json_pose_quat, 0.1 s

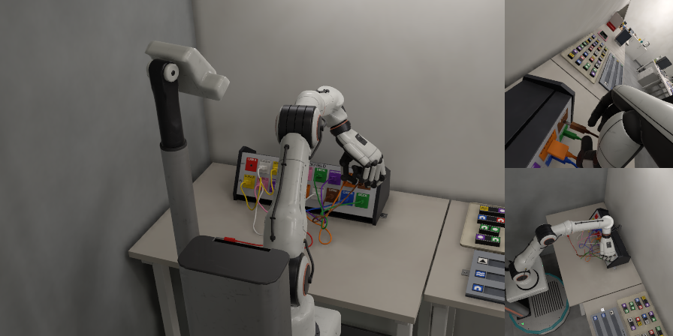R 676 -33 139, -11 9 -99, -7 -99 -9, 10, tips 24 44 155, 25 89 157, 9 61 105, -14 57 94, -30 55 85. Base. Camera -960 -418 1178, 79 36 -50, 38 -92 -7
{"arm": {"position": [0.676, -0.033, 0.139], "rotation": [0.045, -0.997, 0.032, 0.058], "gripper": 0.010, "thumb": [0.024, 0.044, 0.155], "index": [0.025, 0.089, 0.157], "middle": [0.009, 0.061, 0.105], "ring": [-0.014, 0.057, 0.094], "little": [-0.030, 0.055, 0.085]}, "base": [0.000, 0.000, 0.000]}

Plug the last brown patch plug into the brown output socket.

{"arm": {"position": [0.672, -0.032, 0.140], "rotation": [0.054, -0.997, 0.039, 0.043], "gripper": 0.009, "index": [0.025, 0.088, 0.157], "middle": [0.009, 0.062, 0.105], "ring": [-0.014, 0.057, 0.093]}}
